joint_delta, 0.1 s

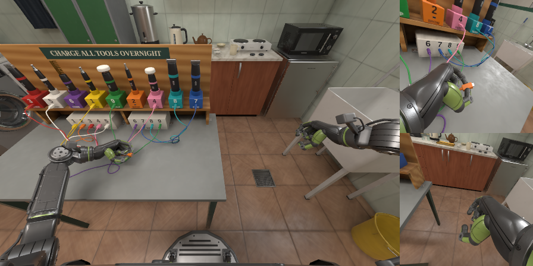R joints -9 127 -23 119 50 0 103, 439 -373 166, 16 43 -89, 96 -26 4, 16, tips 17 25 107, 17 69 108, 7 43 74, -10 40 66, -21 39 59. L joints 9 37 14 86 95 -82 -5, 441 306 58, -17 -81 -56, -97 23 -3, 3, tips 19 -33 107, 18 -58 109, 7 -45 63, -10 -43 56, -22 -42 51. Torso joints 386. Base. Head 0 46. Camera 102 0 556, 70 0 -72, 0 -100 0

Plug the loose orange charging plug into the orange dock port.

Rt499500500i500500500m500500500r500500500l500500500 L490497539539528516597497t501483490i504518488m500500500r500501500l500500500 B500500500 E499500
